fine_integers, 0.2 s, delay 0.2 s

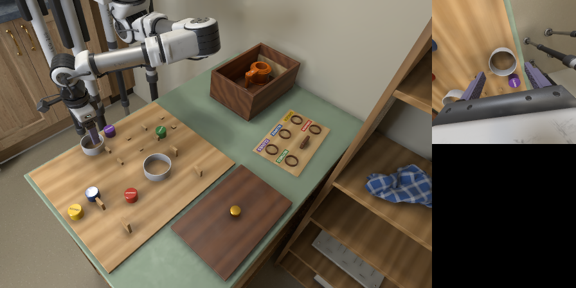R 396 -342 84, -1 1 -100, -98 18 1, 84. Base. Camera 1053 -613 770, -37 54 -76, 78 62 7
39615,-34170,8412,-20079,24152,142,8418,0,0,0

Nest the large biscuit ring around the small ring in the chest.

39768,-34269,6639,-20094,24172,96,8418,-3,-3,-1
